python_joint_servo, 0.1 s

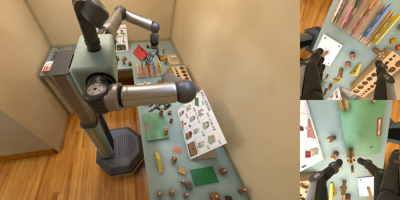R joints 98 11 -122 108 -57 -3 8, 424 -23 145, 1 2 -100, -100 5 -1, 37, tips 0 -28 145, 23 101 131, 0 26 146, -23 101 131. L joints 117 75 -128 110 -76 2 -28, 433 448 231, 0 0 -100, 87 49 0, 126, tips 0 76 145, 23 -74 147, 0 -74 147, -23 -74 147. Torso joints 840. Base. Camera 209 -639 1035, 11 62 -78, 99 -16 2
right.servo_j([1.704, 0.184, -2.129, 1.888, -1.002, -0.045, 0.137])
right.gripper.move(0.037)
right.move_thumb(0.000, -0.028, 0.145)
right.move_index(0.023, 0.101, 0.131)
right.move_middle(0.000, 0.026, 0.146)
right.move_ring(-0.023, 0.101, 0.131)
left.servo_j([2.041, 1.312, -2.233, 1.927, -1.331, 0.034, -0.481])
left.gripper.move(0.126)
left.move_thumb(0.000, 0.076, 0.145)
left.move_index(0.023, -0.074, 0.147)
left.move_middle(0.000, -0.074, 0.147)
left.move_ring(-0.023, -0.074, 0.147)
torso.move(0.840)
base.move(0.000, 0.000, 0.000)

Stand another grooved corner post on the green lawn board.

right.servo_j([1.749, 0.329, -2.144, 1.982, -1.015, -0.043, 0.253])
right.move_thumb(0.000, -0.029, 0.145)
right.move_index(0.023, 0.103, 0.129)
right.move_middle(0.000, 0.027, 0.146)
right.move_ring(-0.023, 0.103, 0.129)
left.servo_j([2.042, 1.310, -2.232, 1.928, -1.333, 0.035, -0.478])
